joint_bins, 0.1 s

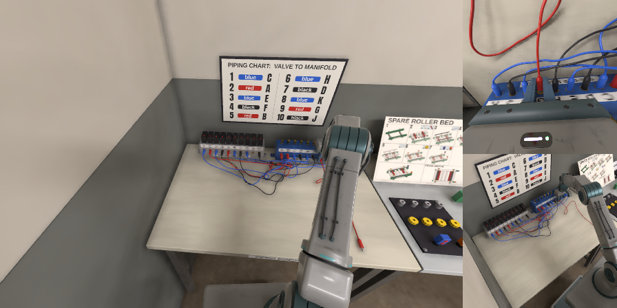R joints 24 59 -8 59 14 52 -29, 697 -314 52, 19 -2 -98, 11 99 0, 12. Torso joints 508. Base. Camera 7 148 706, 75 -2 -66, -2 -100 0

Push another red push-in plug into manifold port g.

128 130 128 124 128 130 129 0 128 128 128 128
